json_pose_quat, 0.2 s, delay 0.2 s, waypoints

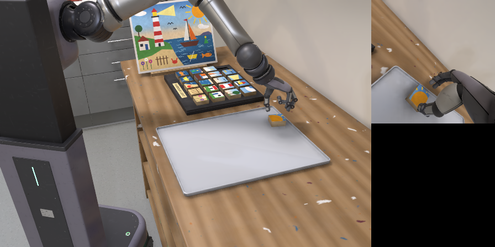R 117 -705 59, 0 0 -100, 33 -94 0, 47, tips 13 9 104, 20 68 105, 5 69 105, -9 34 55. Base. Camera -925 -725 610, 83 25 -51, 26 -96 -5
{"arm": {"position": [0.117, -0.705, 0.059], "rotation": [0.000, -0.986, -0.167, -0.001], "gripper": 0.047, "thumb": [0.013, 0.009, 0.104], "index": [0.020, 0.068, 0.105], "middle": [0.005, 0.069, 0.105], "ring": [-0.009, 0.034, 0.055]}, "base": [0.000, 0.000, 0.000]}

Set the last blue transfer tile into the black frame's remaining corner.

{"arm": {"position": [0.118, -0.705, 0.030], "rotation": [0.002, -0.985, -0.174, 0.000], "gripper": 0.051, "thumb": [0.013, 0.007, 0.104], "index": [0.020, 0.071, 0.105], "middle": [0.005, 0.071, 0.105], "ring": [-0.009, 0.034, 0.054]}}
